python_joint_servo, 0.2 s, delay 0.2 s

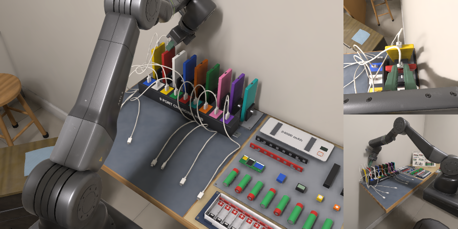R joints -15 61 39 36 73 -84, 747 253 176, 1 58 -82, 100 -1 1, 11. Torso joints 528. Base. Camera -119 -424 836, 58 46 -67, 60 -80 -2
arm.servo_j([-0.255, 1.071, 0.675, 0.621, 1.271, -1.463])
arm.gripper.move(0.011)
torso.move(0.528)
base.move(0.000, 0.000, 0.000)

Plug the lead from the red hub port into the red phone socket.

arm.servo_j([-0.257, 1.093, 0.678, 0.618, 1.255, -1.472])
arm.gripper.move(0.000)
